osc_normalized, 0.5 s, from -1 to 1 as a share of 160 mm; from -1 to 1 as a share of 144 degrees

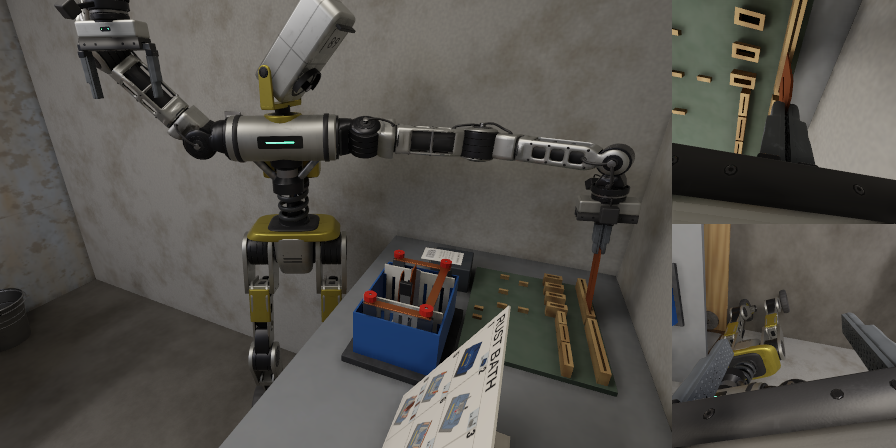R 314 -254 564, 0 0 -100, 0 -100 0, 110. L 276 763 200, 3 7 -100, 40 91 8, 2. Base. Camera 1059 177 601, -92 -4 -39, -3 100 -2

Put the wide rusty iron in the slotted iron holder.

[0.000, 0.000, 0.000, 0.000, 0.000, 0.000, -1.00, 0.167, -0.259, 0.455, 0.000, -0.031, -0.004, 1.00, 0.000, 0.000, 0.000]
